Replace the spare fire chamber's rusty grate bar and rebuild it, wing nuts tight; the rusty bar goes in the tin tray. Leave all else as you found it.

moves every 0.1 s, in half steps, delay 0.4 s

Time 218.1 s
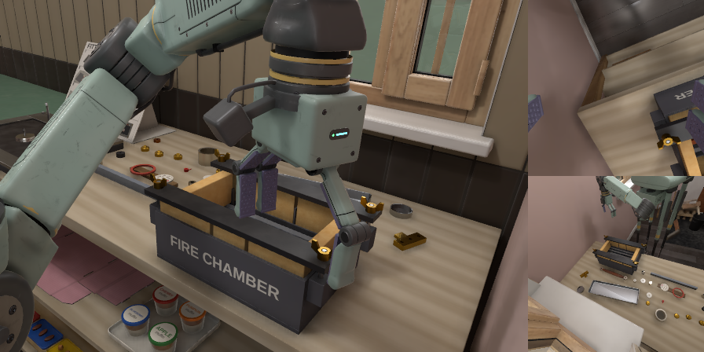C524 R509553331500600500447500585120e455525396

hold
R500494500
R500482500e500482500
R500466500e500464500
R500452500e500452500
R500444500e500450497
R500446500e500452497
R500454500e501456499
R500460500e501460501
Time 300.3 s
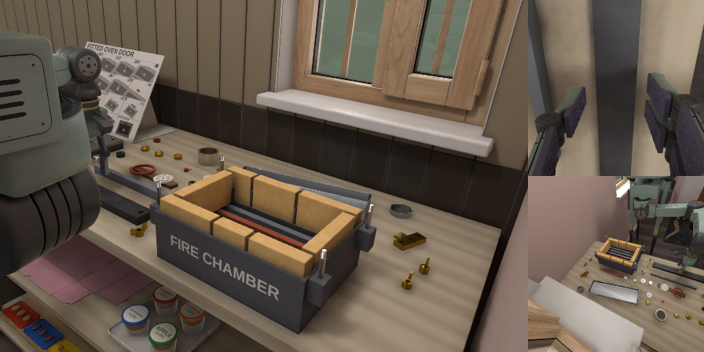C524 R405597468500600500442500419055e362545389

R607468442499566499500e522462521
R610470442499566499500
R610472442497566500500
R611470440499566499500
R609470443499564499500
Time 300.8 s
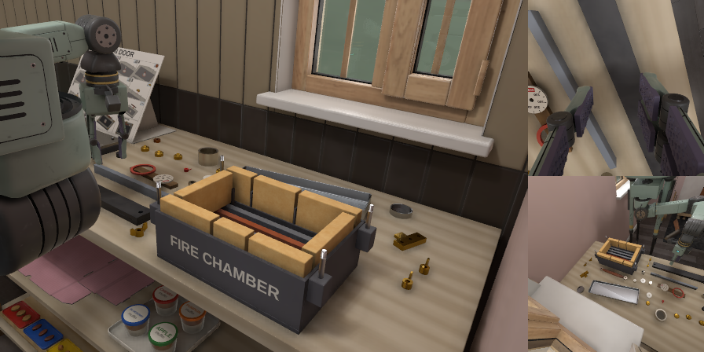C524 R422583459500600501413500451042e364536390

R609470443499566499500
R604472445499564499500
R599482448499560499500
R585496454500552500500
R561510467500538500500
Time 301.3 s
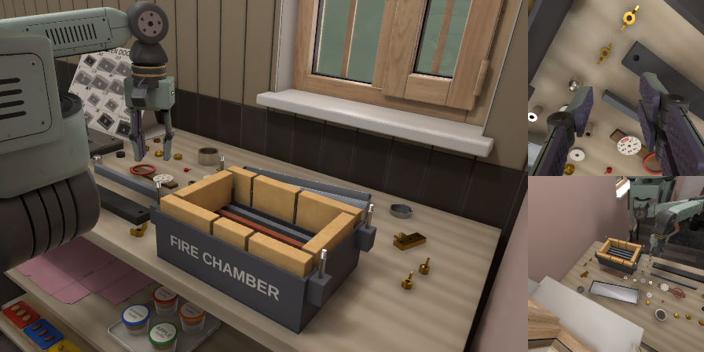C524 R450575444500600500400500507042e373531401

R538516480499524499500
R517512491499512499500
hold
hold
hold
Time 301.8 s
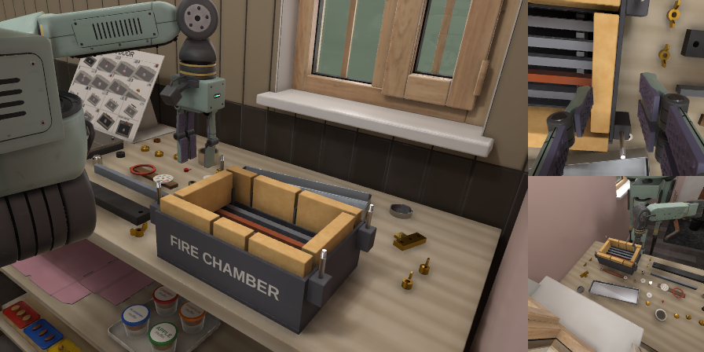C524 R473572432499600500415499553042e387530414

R500510503
R500524503
R500542500e494516500
R500554500e494518500
R500548500
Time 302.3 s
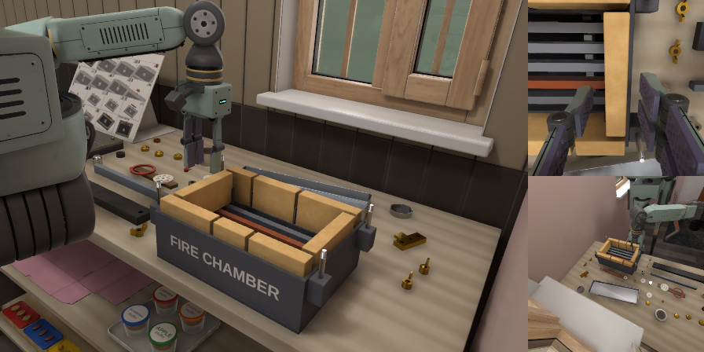C524 R475573431500600500418500558042e388531415

R500534500
R500516500
hold
hold
R500498500500500500460
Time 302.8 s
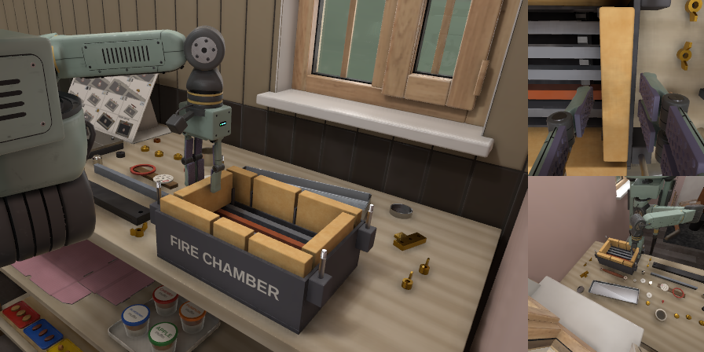C524 R476584431500600500418500558042e387535415

R500498500500500500460
R500500500500500500460
hold
hold
hold
hold
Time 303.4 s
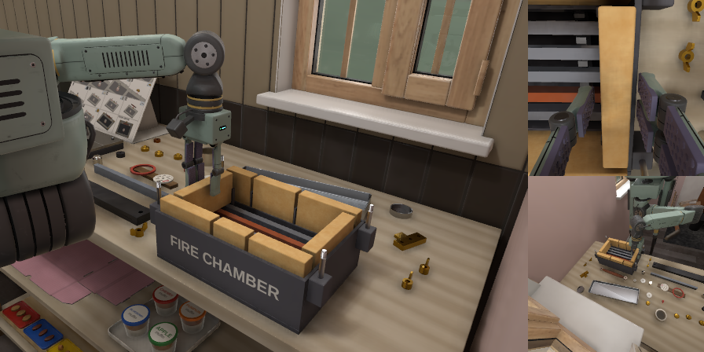C524 R476585431500600500418500557036e387536416

hold
hold
hold
R500484500
R500464500
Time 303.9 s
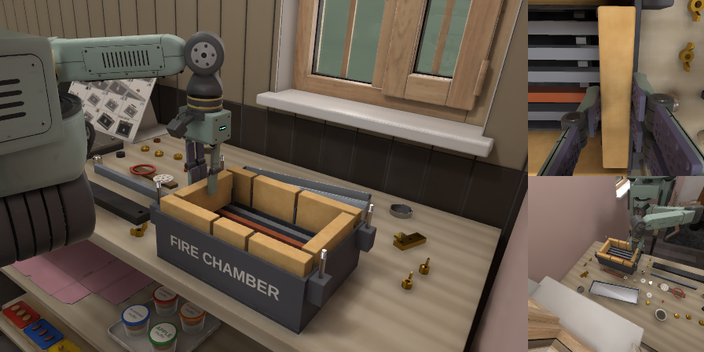C524 R476585431500600500418500558025e387536416

R500440500
R500422500
R501408499
R504406496
R524418484
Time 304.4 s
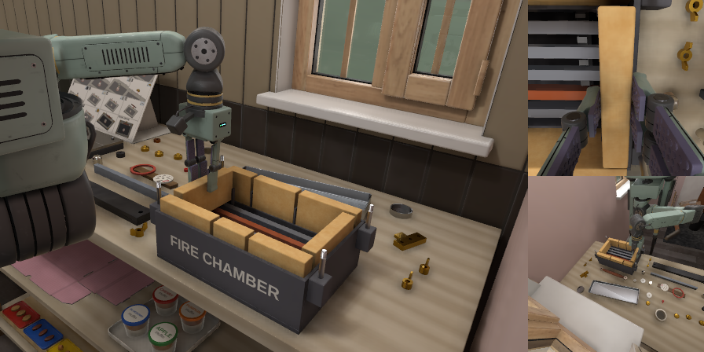C524 R476583431500600500418500557025e387535415

R547438467
R576468445e563454518
R594490432e577458523
R605504423e591460526
R611506423e604470529
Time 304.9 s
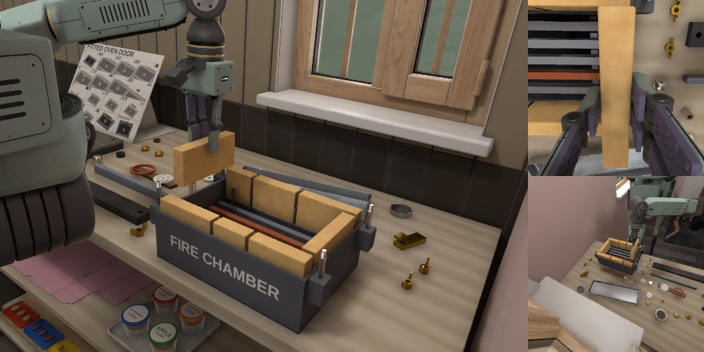C524 R477562430500600500418500557025e391525415

R611506420e619494538
R611506420e626506536
R609506422e634518530
R611508420e635508514
R609506422e629498498
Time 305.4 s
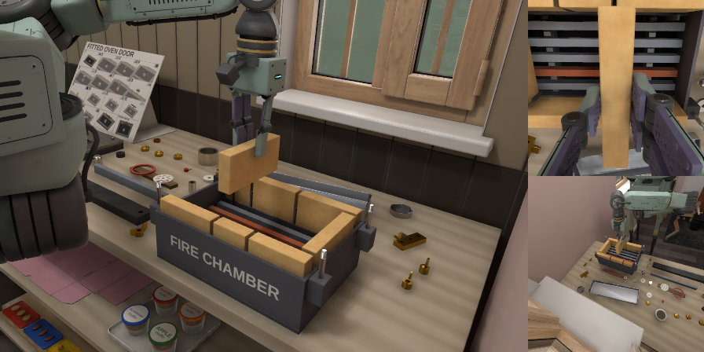C524 R500559413499600500418499557025e412514421

R607506425e631512492
R598512431e620522489
R587526439
R557554460
R529584478
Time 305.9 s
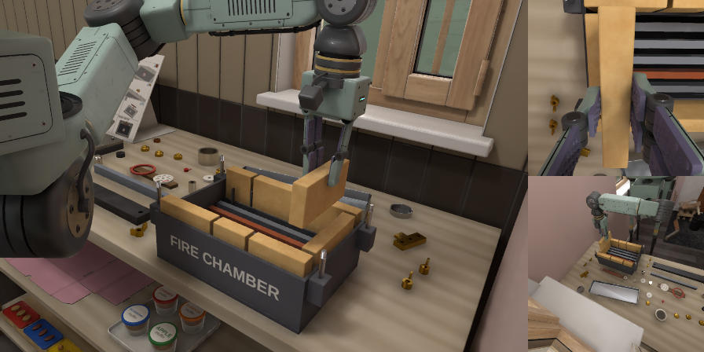C524 R529561393499600500418499557025e446515426

R511612494
R503624500
R499612501
R497588500500502500500
R499556501
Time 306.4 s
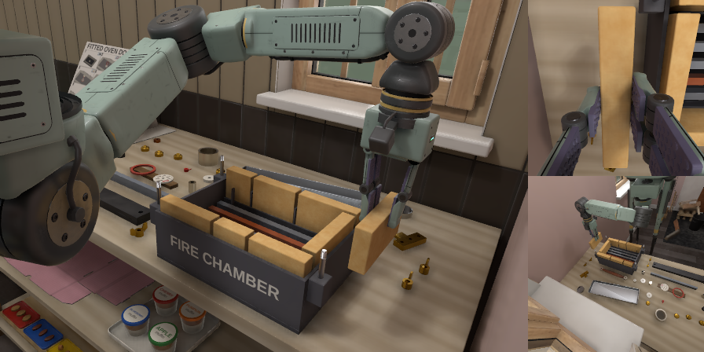C524 R547572380500600500418500557025e469521424

R499534501
R499514501
hold
hold
R499502499500500500512
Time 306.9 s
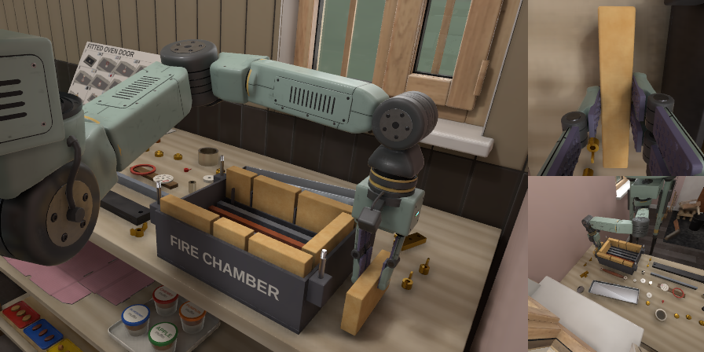C524 R547597380500600500419500558025e470533427

hold
hold
hold
hold
hold
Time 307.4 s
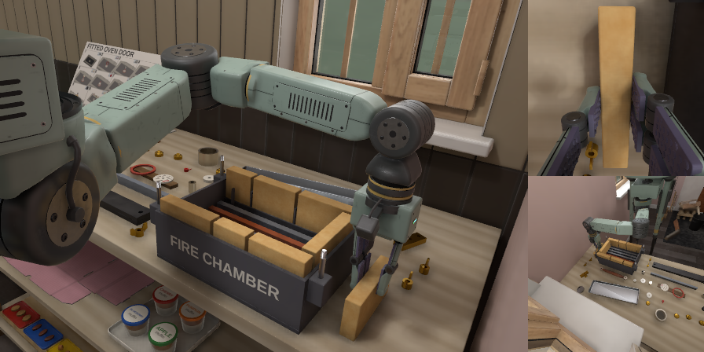C524 R547599380500600500419500558025e470534427

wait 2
R501482501
R501460501
R499424501
R494400503500500500505
R476390516
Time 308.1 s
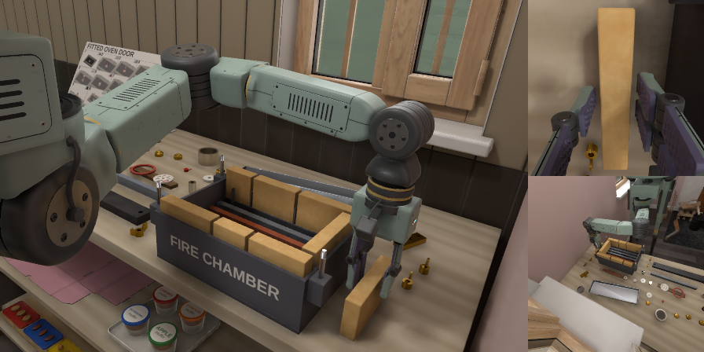C524 R547599380500600500419500558037e470534427

R458400530
R442432541500498500500
R435468546
R442500541
R461516529
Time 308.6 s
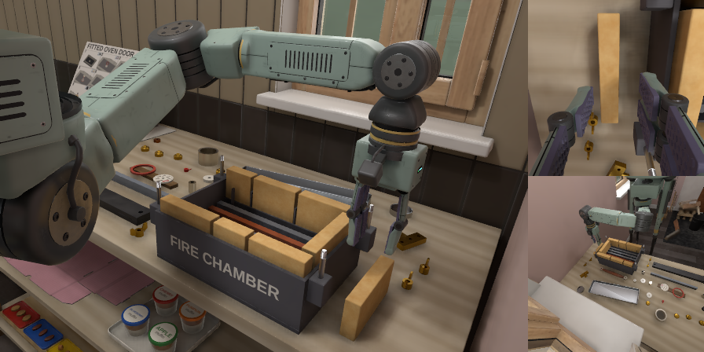C524 R544578382500600500419500558042e467525426

R482516513
R493508504
hold
hold
R500510500
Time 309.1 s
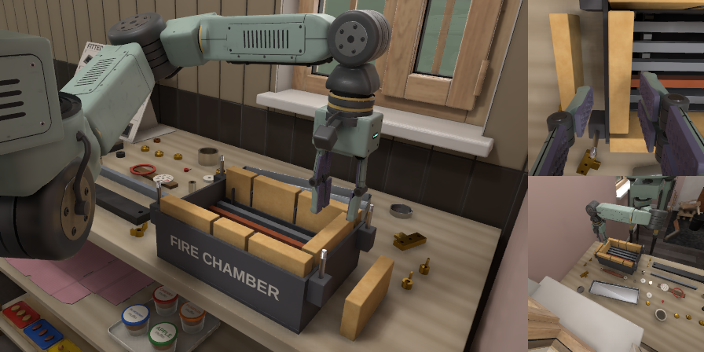C524 R532573391501600500418501557042e450524429

R500522500
R500542500
R500552500
R500548500
R500534500
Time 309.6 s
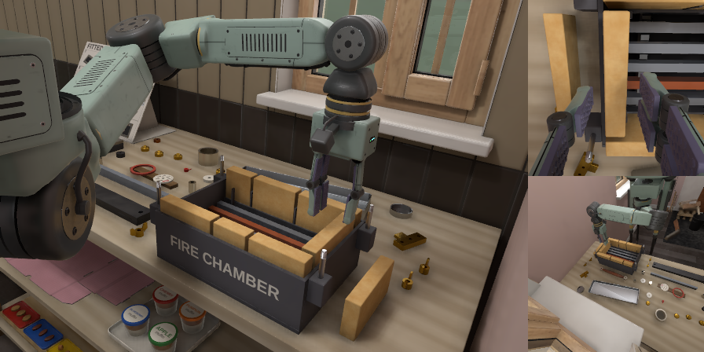C524 R531575391500600500418500557042e450524429

R500516500
hold
R500500500
R500500500501500501460
R500500500501500501460
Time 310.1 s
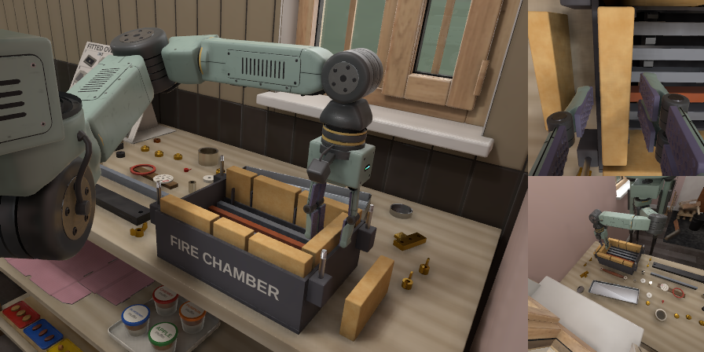C524 R531585391500600500418500557042e450529431

R500500500500500500460
R500500500500500500461
hold
hold
hold
hold
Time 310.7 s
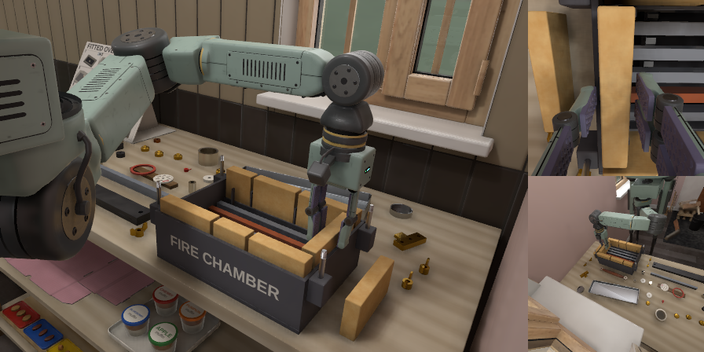C524 R531585391500600500418500557032e450529431

hold
hold
R500484500
R500464500
R500442500
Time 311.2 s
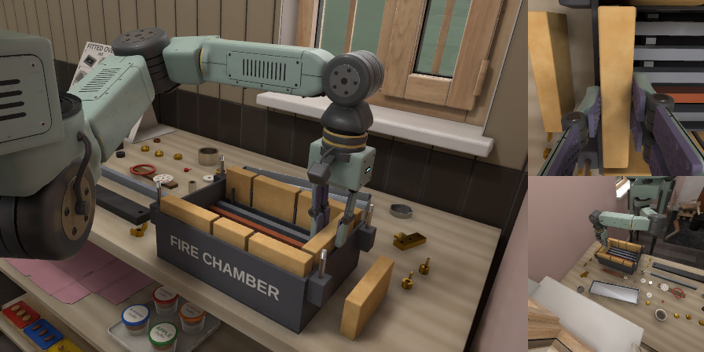C524 R531585391500600500418500557025e450529431

R500422500
R500408500
R506404497e507454481
R522418482e526456478
R543438469e550462476
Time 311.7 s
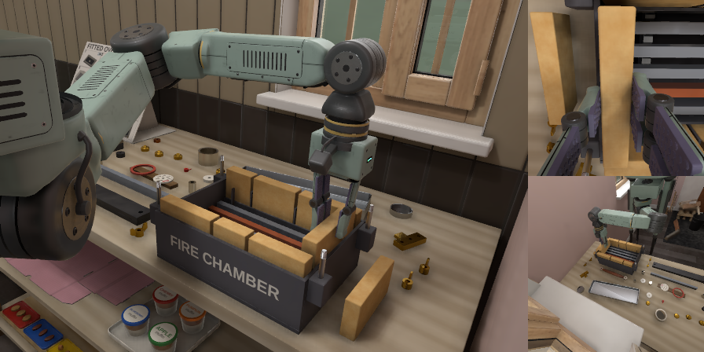C524 R531580391500600500418500557025e450527430

R562482454500502500500e571480477
R576520445e584498478
R583550441e591512476
R589562438e595520472
R582568442e588524470
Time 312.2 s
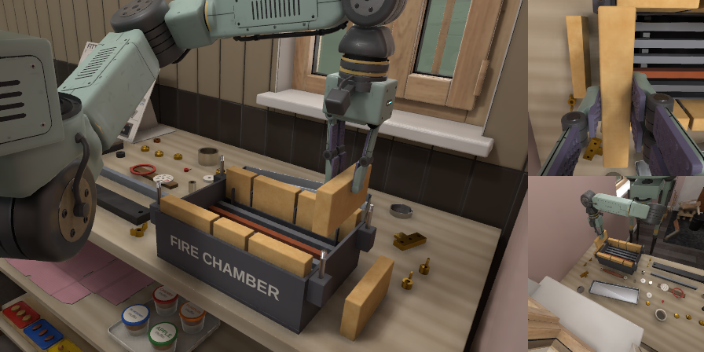C524 R535559388500600500418500557025e455517425

R567572453
R537588472
R517606488
R503602500
R499586499
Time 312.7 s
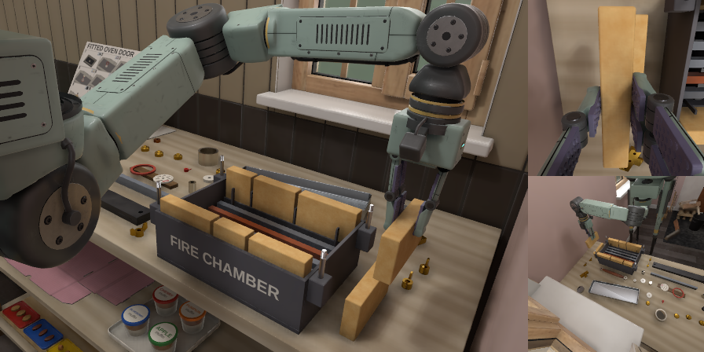C524 R556571374499600500419499558025e479519419

R499556499
R499534499
R499514501
hold
hold
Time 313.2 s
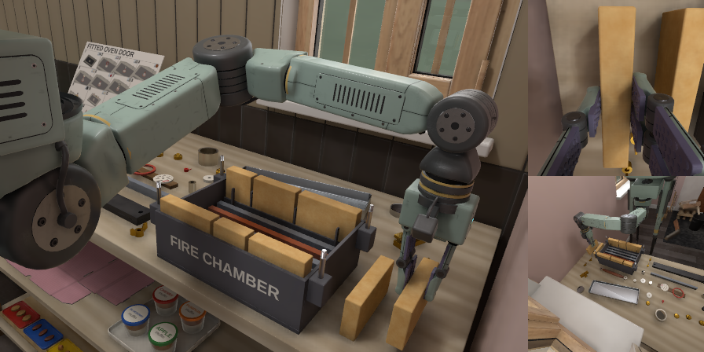C524 R561595370500600500419500558025e485530419

R500502500500500500512
hold
hold
hold
hold
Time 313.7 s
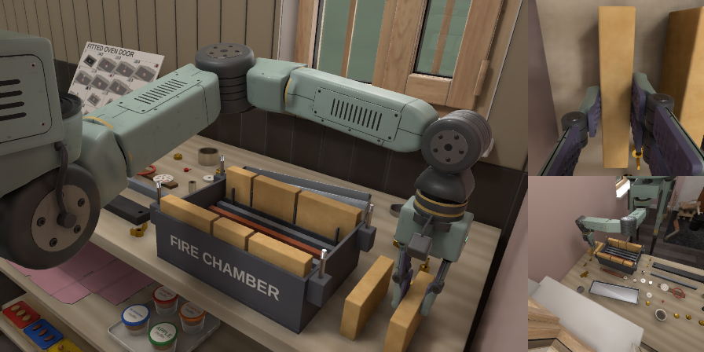C524 R561599370500600500419500558025e486532420

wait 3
R500482500
R500460500
R500424500500498500500
R496402504500492500482
R481404518500474500500
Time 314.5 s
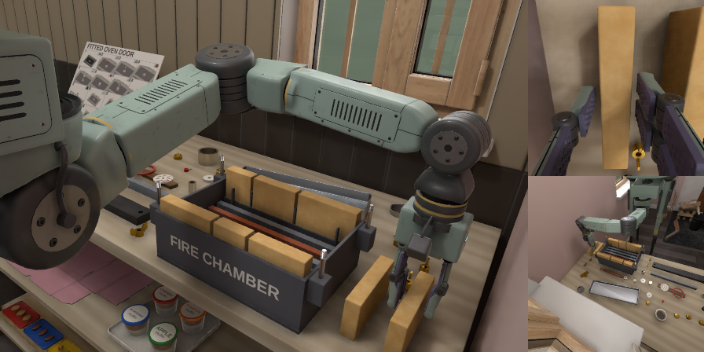C524 R561600370500600500419500558037e486532420

R460428534500456500500e452472516
R435466557499440501500e428498536
R417496573499432501500e404506544
R406512582499426501500
R405514583500428500500
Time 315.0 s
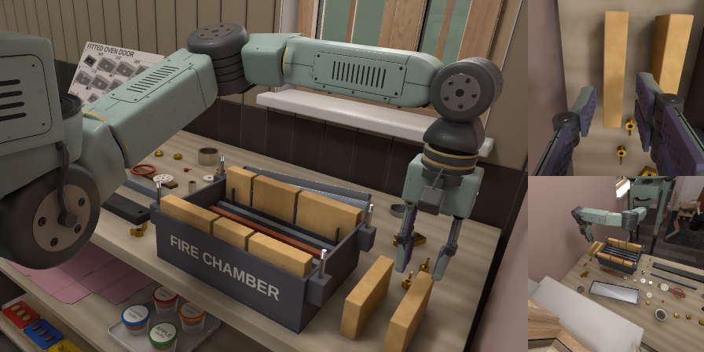C524 R560581371500600500414500552033e482523418

R402514586501426501500
R403516585500426503500
R403516585499424501500e380506508
R403516585499424501500e383530508
R410520578501430501500e395530500
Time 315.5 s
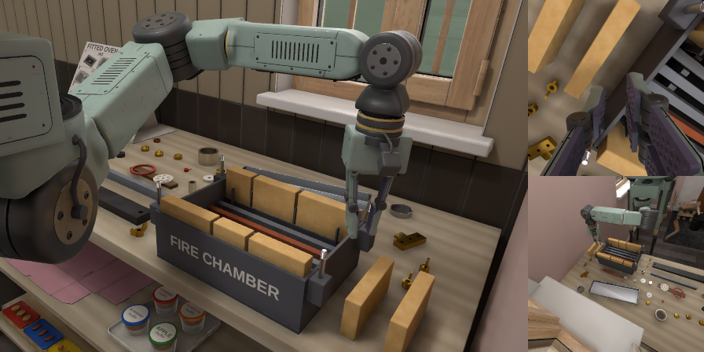C524 R539578389501600500400501496019e457522427

R421526569501436501500
R446530545501452501500
R471532525499468501500
R490522510499484501500
hold
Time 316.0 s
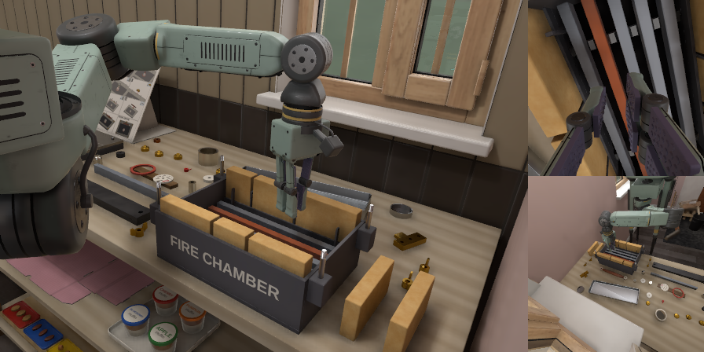C524 R515583410501600500424500436019e426526429

R500500500
hold
R500504500
R500512500
R501524499503502500500
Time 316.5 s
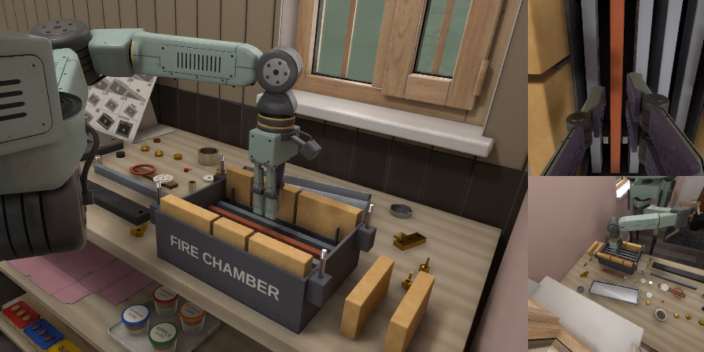C524 R507588417500600499443499418019e417528428

R501538499
R501546499
R500540500
R499526501
R500512500
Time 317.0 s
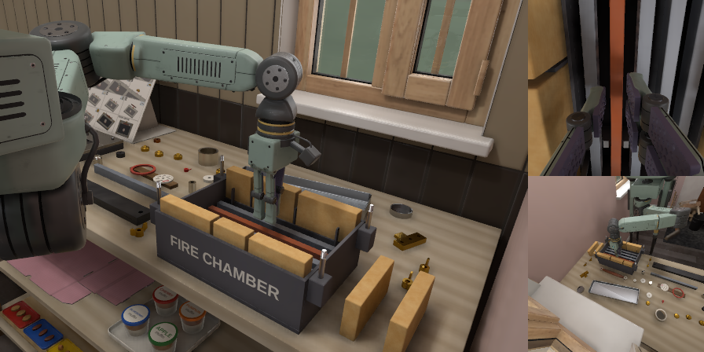C524 R508592417500600500442500419019e418528428

hold
R500504500
R500504500499500501496
hold
hold
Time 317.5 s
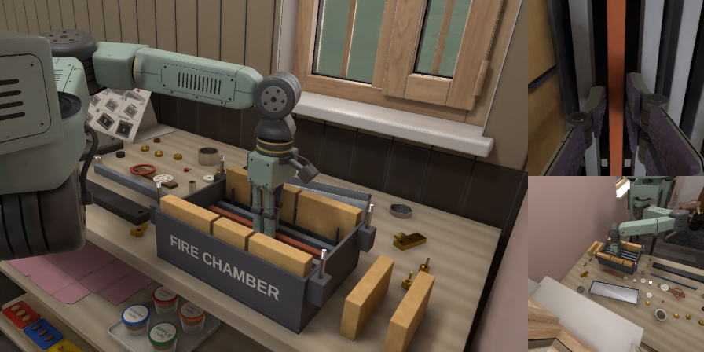C524 R507598417500600501442501419019e418532429

hold
R500500500
R500506500
R500510500500500500486
R500508500
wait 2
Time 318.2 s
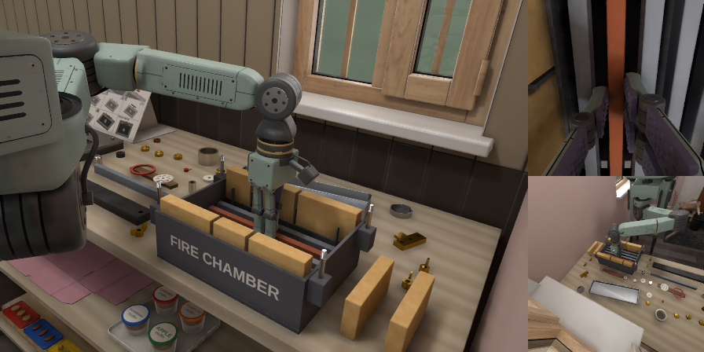C524 R508599417500600500442500419015e418532429

hold
hold
hold
hold
R500486500
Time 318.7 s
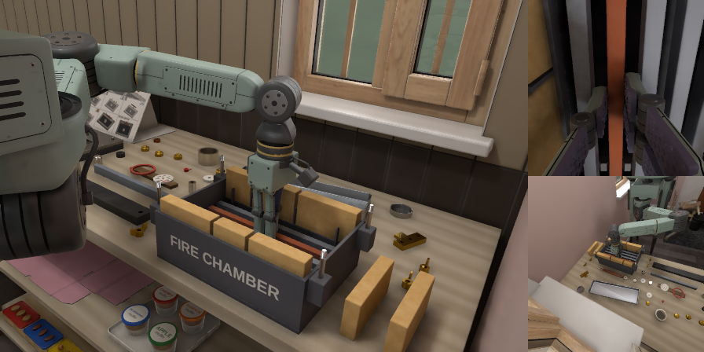C524 R507600417500600500442500418014e419532430

R500468500
R501446501
R500428500
R500424500
R500422500
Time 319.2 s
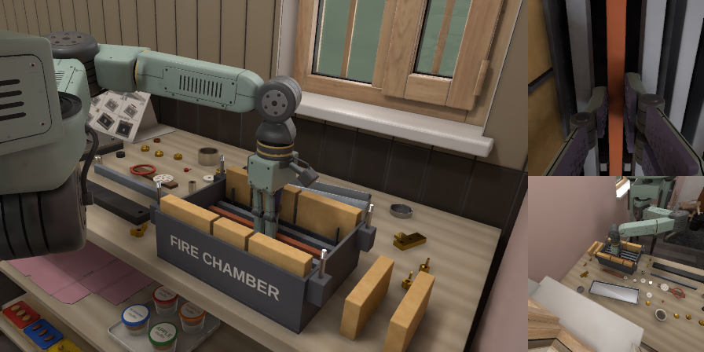C524 R507600417499600500442500419014e418532430

R501420501
R503412508501498499500
R511422529501496499500
R520442557500494500500
R532466591499492501500
